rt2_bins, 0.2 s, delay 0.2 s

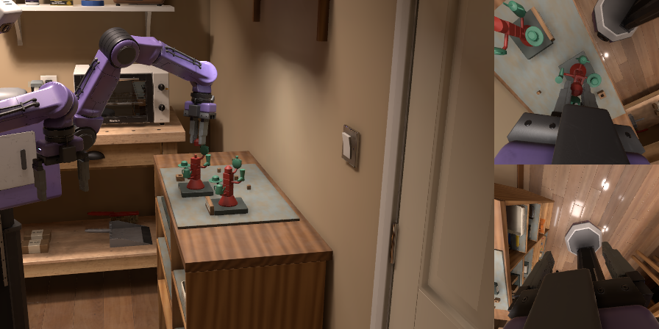R 421 32 215, 0 0 -100, 0 -100 0, 94. L 167 624 188, 6 -16 -99, -94 -34 -1, 22. Camera 1725 -575 696, -71 64 -29, 67 74 2

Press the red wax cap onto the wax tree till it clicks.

0 128 128 128 128 128 128 0 128 128 125 128 128 128 255
